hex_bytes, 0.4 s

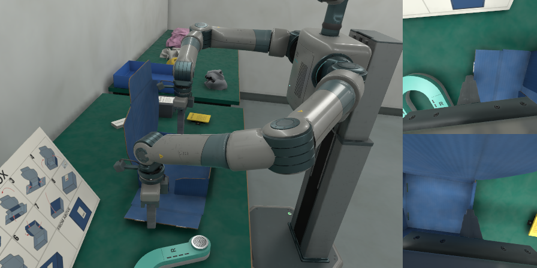R -38 617 1114, 0 100 0, 13 0 99, 0. L -95 684 674, 0 100 0, -8 0 100, 0. Base. Camera 715, 4 48 87, 100 -8 0

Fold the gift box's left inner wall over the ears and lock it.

800800800800800800FFF79E99C60C5837717F8FFF800800800
